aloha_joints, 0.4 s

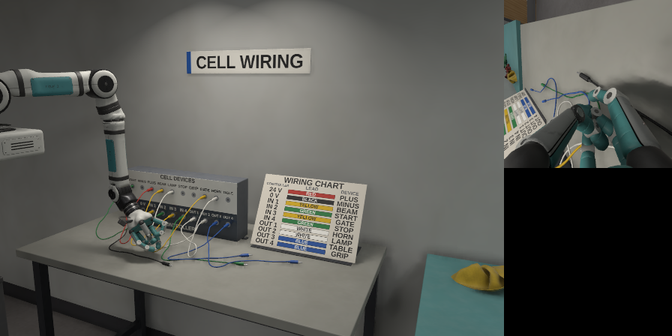R joints 20 78 99 80 -45 -147, 419 -319 54, -10 -70 -71, 66 48 -57, 21, tips 0 28 98, 13 -4 147, -7 -11 122, -8 11 146, -26 -8 109. Torso joints 953. Base. Camera -724 -1243 643, 89 42 -20, 43 -90 1
[0.356, 1.364, 1.736, 1.398, -0.779, -2.570, 0.13, 0.000, 0.028, 0.098, 0.013, -0.004, 0.147, -0.007, -0.011, 0.122, -0.008, 0.011, 0.146, -0.026, -0.008, 0.109, 0.953, 0.000, 0.000, 0.000]

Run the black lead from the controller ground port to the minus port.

[0.358, 1.371, 1.730, 1.391, -0.777, -2.568, 0.14, 0.000, 0.028, 0.100, 0.013, -0.004, 0.146, -0.009, -0.013, 0.118, -0.008, 0.011, 0.146, -0.026, -0.008, 0.108, 0.953, 0.000, 0.000, 0.000]
